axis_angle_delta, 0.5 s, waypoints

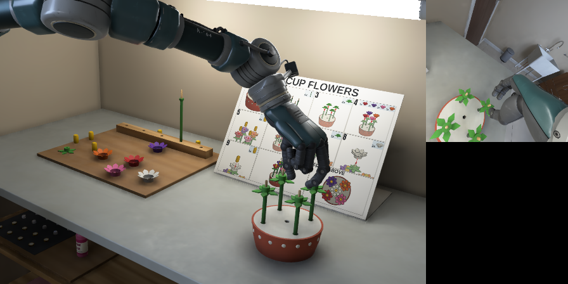R 160 -821 176, 4 -1 -100, -37 -93 0, 26, tips 15 26 124, 24 67 126, 6 67 125, -10 40 66, -21 39 59. Base. Camera -699 -898 543, 90 26 -34, 29 -96 3

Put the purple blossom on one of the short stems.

position: 0.0 0.0 0.9; rotation: 0.83 -0.54 0.17 0.1; gripper: 3.3; thumb: 0.0 -0.9 0.1; index: -0.2 1.1 0.2; middle: -0.1 -0.8 -0.6; ring: 0.0 0.0 -0.1; little: 0.1 0.0 0.0
base: 0.0 0.0 0.0
